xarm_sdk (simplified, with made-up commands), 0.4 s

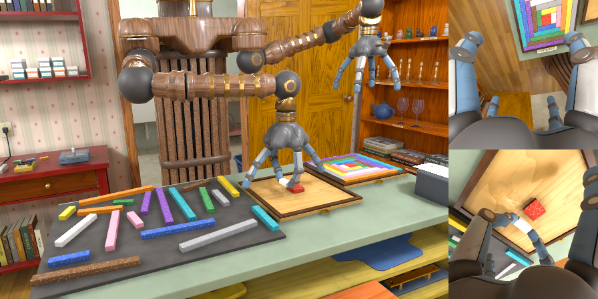R 658 106 58, 0 0 -100, 100 8 0, 38, tips 0 -30 179, 135 0 166, 0 28 178, -135 0 166. L 465 553 297, 0 0 -100, 57 -82 0, 195, tips 0 110 179, 110 0 179, 0 -110 179, -110 0 179. Camera 1461 -349 418, -91 30 -27, 32 95 -4
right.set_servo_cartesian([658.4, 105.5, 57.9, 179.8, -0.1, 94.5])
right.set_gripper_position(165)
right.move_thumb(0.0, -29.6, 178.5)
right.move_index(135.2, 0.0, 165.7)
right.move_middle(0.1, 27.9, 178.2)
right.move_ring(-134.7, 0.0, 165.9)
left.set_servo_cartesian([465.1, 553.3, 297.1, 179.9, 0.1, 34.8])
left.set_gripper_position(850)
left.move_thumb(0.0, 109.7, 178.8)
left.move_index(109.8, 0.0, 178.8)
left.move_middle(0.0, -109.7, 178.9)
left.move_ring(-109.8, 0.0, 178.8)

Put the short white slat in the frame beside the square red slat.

right.set_servo_cartesian([658.0, 109.0, 54.9, 179.6, -0.2, 92.4])
right.set_gripper_position(101)
right.move_thumb(0.0, -27.5, 177.5)
right.move_index(135.3, 0.0, 165.6)
right.move_middle(0.1, 25.1, 176.7)
right.move_ring(-134.7, 0.0, 165.8)
left.set_servo_cartesian([465.0, 553.2, 297.3, 179.9, 0.1, 34.9])
